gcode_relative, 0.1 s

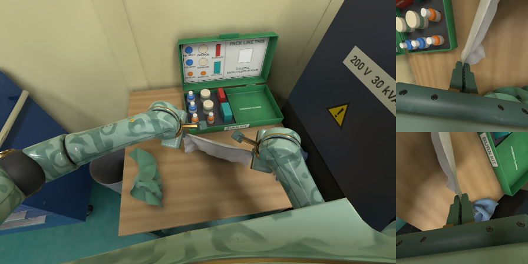R 340 -252 134, 40 -16 -90, 81 -40 43, 2. L 459 -28 137, 38 -22 -90, -81 38 -44, 2. Base. Head -11 56. Camera 111 -14 659, 55 -11 -83, -20 -98 0

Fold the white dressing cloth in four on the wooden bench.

T1 G91 G1 X-8.0 Y4.5 Z-7.4 A0.0 B0.0 C0.0 S4.6
T2 G91 G1 X-8.3 Y4.1 Z-6.8 A-0.3 B-0.1 C-0.1 S0.0
